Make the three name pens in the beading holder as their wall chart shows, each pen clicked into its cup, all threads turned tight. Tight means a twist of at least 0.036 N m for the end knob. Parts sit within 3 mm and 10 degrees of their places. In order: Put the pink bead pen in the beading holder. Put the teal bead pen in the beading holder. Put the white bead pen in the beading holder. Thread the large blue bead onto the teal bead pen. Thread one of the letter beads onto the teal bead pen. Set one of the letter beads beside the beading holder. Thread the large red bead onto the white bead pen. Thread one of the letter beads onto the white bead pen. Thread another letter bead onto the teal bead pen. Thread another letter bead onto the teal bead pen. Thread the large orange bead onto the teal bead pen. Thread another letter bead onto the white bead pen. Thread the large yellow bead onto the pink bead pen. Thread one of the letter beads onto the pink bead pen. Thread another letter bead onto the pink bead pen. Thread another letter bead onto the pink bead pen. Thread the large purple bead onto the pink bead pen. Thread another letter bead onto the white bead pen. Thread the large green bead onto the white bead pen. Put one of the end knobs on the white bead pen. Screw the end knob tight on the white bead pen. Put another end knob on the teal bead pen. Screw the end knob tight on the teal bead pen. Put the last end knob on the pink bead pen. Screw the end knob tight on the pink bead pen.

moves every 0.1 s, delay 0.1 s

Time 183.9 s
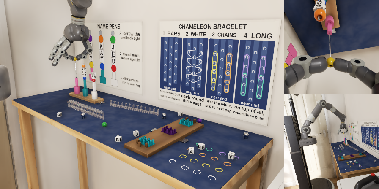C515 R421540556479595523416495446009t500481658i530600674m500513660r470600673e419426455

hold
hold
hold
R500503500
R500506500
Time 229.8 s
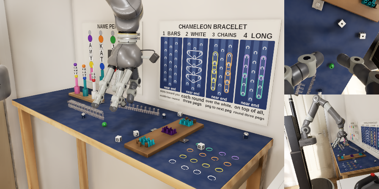C515 R489559446497600500449499414021t500474675i530624658m500519677r470623659e423416438

R513515480499531498500r500503497
R510514485499525498500
R507514490500517498500m500501500
R504514494500509499500
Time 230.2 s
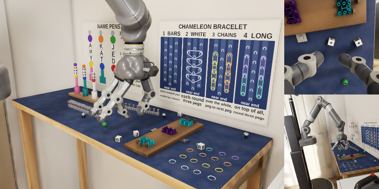C515 R495566438500600500416500446026t500474676i530625657m500523678r470622659e429422444

R501514496500505500500
R500514499
R500513500
R500510500
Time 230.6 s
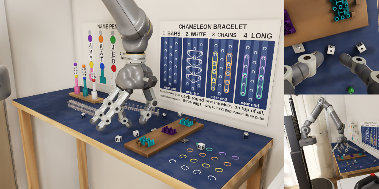C515 R495572437500600500413500451026t500474676i530625657m500523678r470622659e433426446

R500507500
R500505500
hold
hold
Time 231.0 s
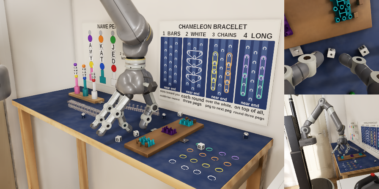C515 R495575437500600500413500451026t500474676i530625657m500523678r470622659e435428447

hold
R499505500499501500500t500505500m500495500r500502498
R499510500
R500510501t500505500m500495500
R500507500t500505500m500495500r500503497
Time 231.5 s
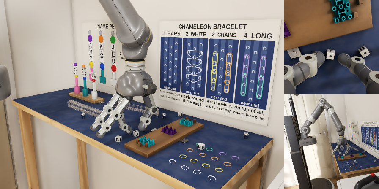C515 R495577437500600500412500452020t500477676i530625657m500520678r470622660e436429448

Rt500505500m500495500
R500501500t500505500m500495500
Rt500501500m500499500
Rt500503499i500499501m500495498r500503498
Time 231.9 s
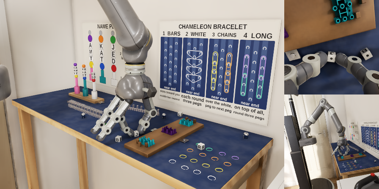C515 R495579437500600500412500452012t500481676i530625657m500516679r470621660e437430448

Rt500505498i500495504m500490496r500499501
Ri500491507r500494505
R499498500t500506498i500492506r500492506
R498494502i500492506r500491507
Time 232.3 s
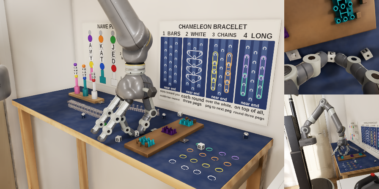C515 R495579437500600500412500452010t500481676i530620661m500515678r470620661e437430448

R495488510500499500500i500492505r500492505
R490482520500498500500i500492505r500492505
R484478533500497500500i500492505r500493505
R478476544500496500500i500492505r500492505
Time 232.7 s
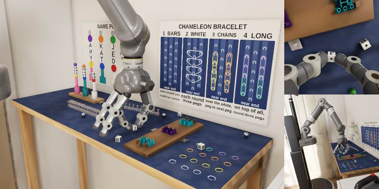C515 R493574441500600500413500451010t500482676i530610668m500515678r470609669e432427449

R476476550499495500500i500492505r500494503
R475476552499495500500i500492504r500499500e464490506
R474477552500495501500i500493504r500499500
R474477552500495501500i500494503r500496502
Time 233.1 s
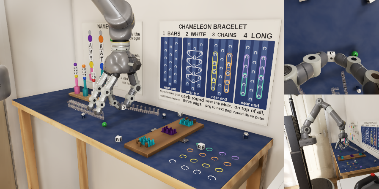C515 R482563462501600499417500445010t500482676i530601674m500515678r470602673e415422452

R474478552500495500500
R474478553500495500500
R475478553500495500500t500506498r500497501
R475479553500495501500
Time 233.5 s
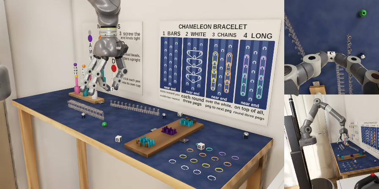C515 R470553485501600499421500439010t500482676i530595676m500515678r470599675e402420454

R474479553500495501500
R474479553501495500500r500498501
R474480552501495500500
R474482550500495501500
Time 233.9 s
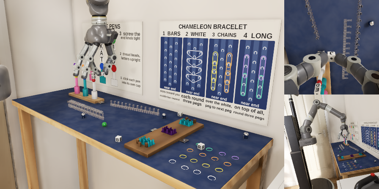C515 R458543509501600499426500433010t500482676i530595676m500515678r470596676e393421457

R477485545500496501500
R482489537501496500500
R489494524501497500500
R494498513
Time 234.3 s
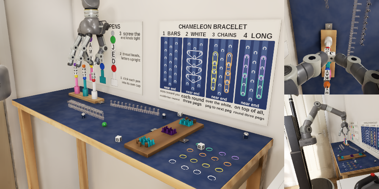C515 R448536528501600499430500428010t500482676i530595676m500515678r470595677e388425462

R498500505
R499500501
hold
hold
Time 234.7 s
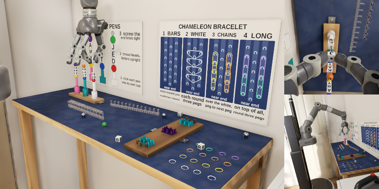C515 R446536532500600499431500427010t500482676i530595676m500515678r470595677e388426463

R501501500498499502500
R502501501496498504500
R503503501
R501506500
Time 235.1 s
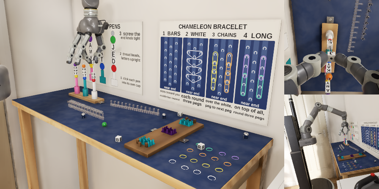C515 R446536532498600497433496426010t500482676i530595676m500515678r470595677e389428465

R499511500500500500500
R500517500
R501519500
R500516500
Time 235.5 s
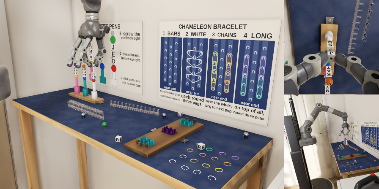C515 R446541532497600496433495426010t500482676i530595676m500515678r470595677e390430467

R500509499
hold
R500500500
hold
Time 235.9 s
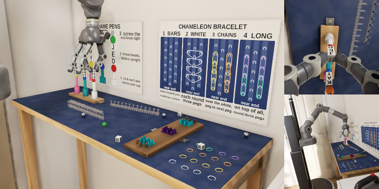C515 R447546532497600496433495426010t500482676i530595676m500515678r470595677e390432469

R500500500t500504498m500493497
Rt500501499m500498499
R500501500t500499500m500501500
R500501500t500498500m500502500
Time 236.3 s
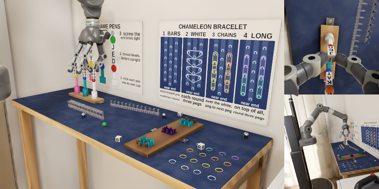C515 R447546532497600496433495426011t500481676i530595676m500515678r470595677e390432469

R500500500t500497500m500503500
R501496499t500495500m500504500
R501491499i500514492m500505500r500515492
R501489499i500517491r500519489
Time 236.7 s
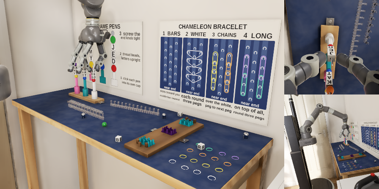C515 R447545532497600496433495426018t500478676i530595676m500519678r470595676e390432469

R502488499499499500500t500499500i500517490m500502500r500519489
R503490499i500516489r500516489
R503493498i500513490r500512491
R501496499i500510492
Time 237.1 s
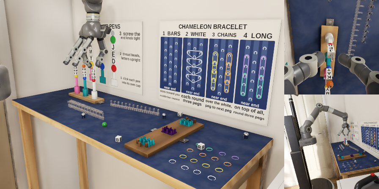C515 R448540532497600495433494426022t500476676i530617664m500522678r470619662e391430467

Rr500504496
Ri500502498r500503497
Rr500503497
Ri500501499r500505496
Rt500490504m500510503
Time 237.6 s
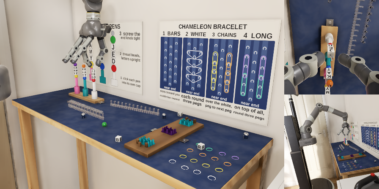C515 R448540531497600495433494426022t500476676i530624658m500522678r470621660e391430467

Rt500469507m500532506r500503497
Rt500445504m500549504
Rt500442497m500557497
Rt500457493m500541493
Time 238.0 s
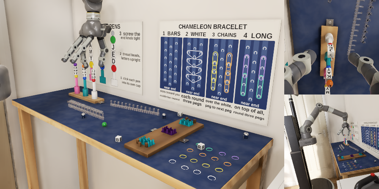C515 R448540531497600495433494426076t500451683i530625657m500550684r470625657e391430467

Rt500477494m500522494
Rt500489496
hold
Rt500502499m500496500
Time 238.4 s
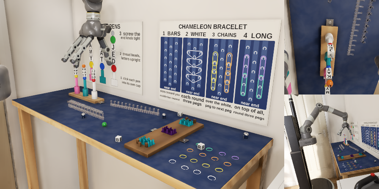C515 R448540531497600495433494426153t500409677i530625657m500590678r470625657e391430467

R501500498t500511499m500488500
R501500497m500488500e503496496
R501500494t500510499m500489499
R502501491t500508499m500489499
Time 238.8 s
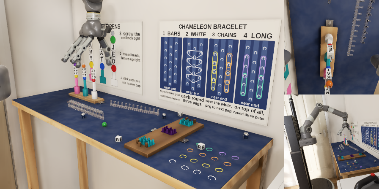C515 R448540531497600495433494426139t500417676i530625657m500579679r470625657e391429466

R503502487t500507500m500489500
R505503483t500507500m500488500
R506504478t500507500m500487500
R506505474500499500500t500507500m500488500
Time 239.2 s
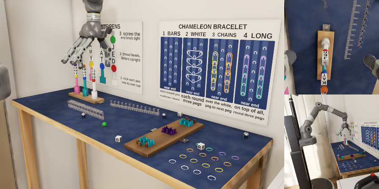C515 R449541525497600495433494426117t500426676i530625657m500566678r470625657e392427464

R507506471t500508500m500488500
R508507468500499500500t500509500m500488499
R509508467500497500500t500509500m500488494
R508509466500496500500t500510500m500488489
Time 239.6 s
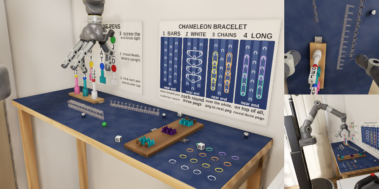C515 R453543513497600496434495425094t500434676i530625657m500551678r470625657e393422459

R508509466500495500500t500510500m500487484
R508510465500494500500t500510500m500489488
R509510465499494500500t500509499m500489493
R508511466499493500500t500511493m500490498
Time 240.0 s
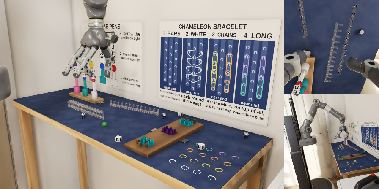C515 R457548498497600496441495420066t500445676i530625657m500534662r470625657e396418453

R508512467500493500500t500512488m500494499
R508512467500492500500t500512485m500495500
R508513467500492500500t500512487m500497500
R508514467500492500500t500510492
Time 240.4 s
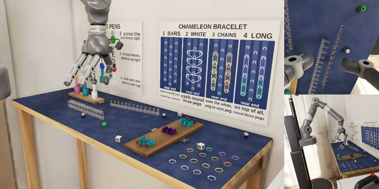C515 R461553483498600496450495413042t500460666i530625657m500525660r470625657e400416449

R508515468499493500500t500507497
R507516470500493500500t500506500
R507516472500493500500t500505501
R507516474500493500500t500503500m500499499r500499501
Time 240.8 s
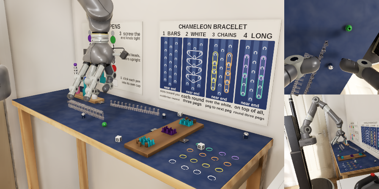C515 R464560469498600496461495408030t500470657i530625657m500523660r470625657e406416447

R505516478500494500500t500504499i500497503m500495498r500496503
R504514483500495500500t500500499i500499500m500499500r500500501
R503512486500496500500t500503499i500498502m500495499r500497502
R503511490500497500500t500502500i500501499m500502501r500502498
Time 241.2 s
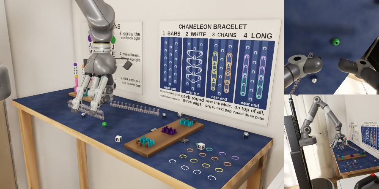C515 R467567459498600495470495405023t500474657i530624658m500520659r470622659e413417446

R502511493i500504496
R501512496t500501501i500503497
R500513498500499499500i500503497
R500514499i500504496
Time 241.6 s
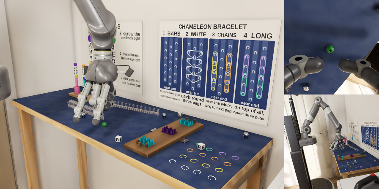C515 R468572456498600495473495404023t500475658i530622660m500521660r470624657e418419448

R500513500500500500500r500501500
R500510500
R500507500i500503497
R500504500
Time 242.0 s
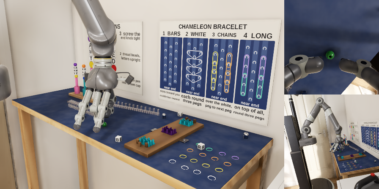C515 R468578455498600495474495404023t500475658i530622660m500522660r470626656e421423450

R500502500
hold
Ri500503497
hold
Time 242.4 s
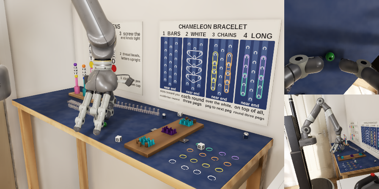C515 R468579455499600495474495404023t500475658i530620661m500522660r470625657e422423451

R500501500t500505500i500504496m500496501
R500506500
R501511500t500505500m500495500
R501511500t500504500m500494500
R500506501t500503500m500494500
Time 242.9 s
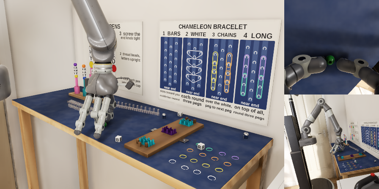C515 R468582455498600495474495404014t500480658i530620661m500518660r470625657e424425452

R500502500t500503500m500495500
Rt500499499m500499499
Rt500501498i500504497m500497497r500498501
Rt500502498i500499501m500495497r500494505
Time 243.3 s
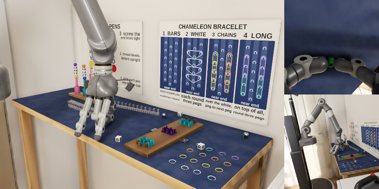C515 R468583455499600495474495404010t500481658i530620661m500514660r470625657e425426452

Ri500496503m500496498r500492507
R500499500i500493506m500496499r500494505
R500496501t500503499i500493505r500496503
R499492502i500493505r500496503
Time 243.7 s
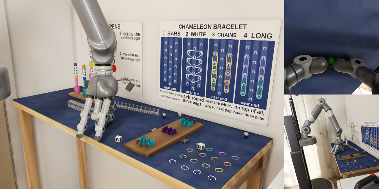C515 R468583455499600495474495404009t500481657i530616665m500513660r470615665e425426452

R497482509m500496498
R495472518t500503499i500494504m500495498
R492464531e468485495
R489461542499499500500
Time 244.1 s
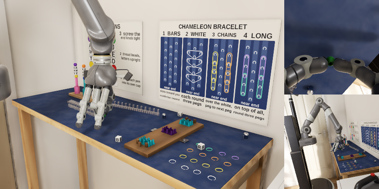C515 R466573461499600496474495404008t500482658i530609669m500513660r470612668e418422451

R487461548i500497501r500499500
R486463552
R486466554500499500500i500497501
R485468556i500495502r500495503
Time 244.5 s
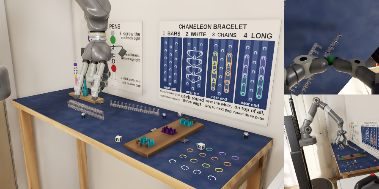C515 R460556483499600495475495403008t500482658i530605671m500513660r470610668e404417449

R485470558500499501500r500493504
R485473559
R485477560500499500500i500499501r500495503
R484481559500499500500r500495502
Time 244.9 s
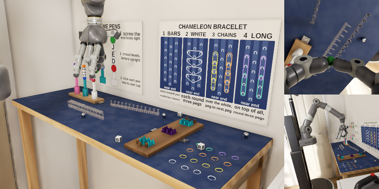C515 R453543508499600495476495403008t500482658i530600673m500513660r470604672e396418453

R485488553
R488496545
R492501530501499500500
R495504516
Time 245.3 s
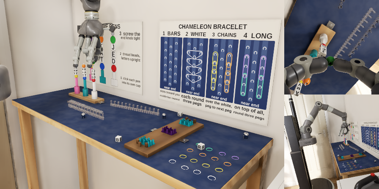C515 R447539529499600494477494403008t500482658i530600674m500513660r470599674e393426462

R499502506
R500501501
hold
hold
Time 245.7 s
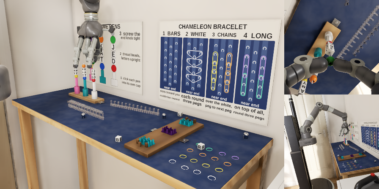C515 R446540532499600495477495403008t500482658i530600674m500513660r470599674e393428465

hold
R500501499500500501500
R500502499
R500504499
